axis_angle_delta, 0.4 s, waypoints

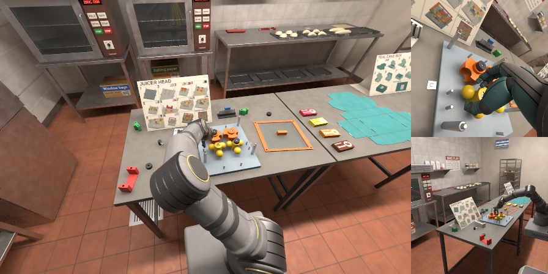R 526 31 120, 0 -1 -100, 79 -62 0, 44, tips 13 11 104, 18 67 105, 4 68 105. Base. Head -12 47. Camera 18 143 713, 67 -14 -73, -20 -98 0

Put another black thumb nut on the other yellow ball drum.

position: -0.5 18.2 -3.7; rotation: 0.01 -0.01 1.00 28.1; gripper: 4.4; thumb: 0.0 -0.1 0.0; index: 0.0 0.1 0.0; middle: 0.0 0.0 0.0
